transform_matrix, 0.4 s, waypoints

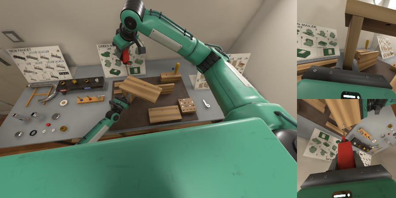R 609 54 450, 36 35 -87, -71 71 0, 42. L 576 73 154, 81 -57 11, -57 -82 -4, 18. Base. Head -9 58. Camera 124 -9 762, 52 -8 -85, -15 -99 0
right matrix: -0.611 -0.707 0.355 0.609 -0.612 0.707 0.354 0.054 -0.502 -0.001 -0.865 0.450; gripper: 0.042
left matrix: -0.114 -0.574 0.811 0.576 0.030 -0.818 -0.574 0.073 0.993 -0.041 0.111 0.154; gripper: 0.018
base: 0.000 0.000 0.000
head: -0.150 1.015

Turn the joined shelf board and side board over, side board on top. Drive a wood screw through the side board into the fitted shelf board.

right matrix: -0.603 -0.717 0.348 0.608 -0.621 0.697 0.359 0.054 -0.500 0.001 -0.866 0.449; gripper: 0.032
left matrix: -0.104 -0.572 0.814 0.576 0.034 -0.820 -0.572 0.073 0.994 -0.032 0.104 0.154; gripper: 0.000
base: 0.000 0.000 -0.001
